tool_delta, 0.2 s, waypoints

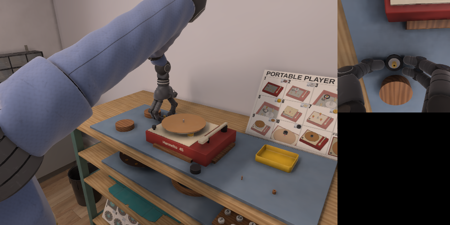R -37 489 1099, -1 100 0, -72 -1 -69, 42, tips 0 -33 158, 15 31 160, -15 32 160. Base. Camera 506, -1 39 92, 100 3 0

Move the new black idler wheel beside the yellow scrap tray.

R500500500500500500490t500505500i500496500m500496500 B500500500
